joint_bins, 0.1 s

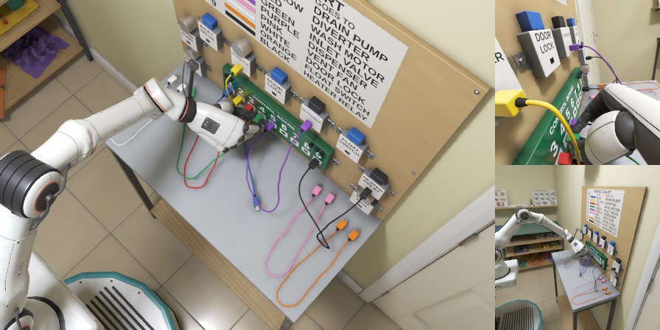R joints -14 40 88 121 -62 11, 837 -9 125, 72 -8 -69, -8 -100 4, 0, tips 18 55 175, 22 88 178, 9 64 89, -14 61 79, -31 59 72. Torso joints 493. Base. Camera 362 -459 1368, 27 27 -92, 69 -72 -1

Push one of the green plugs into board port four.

128 129 125 132 127 127 1 128 128 128 128 128 128 128 128 128 128 128 128 128 128 128 128 128 128 128
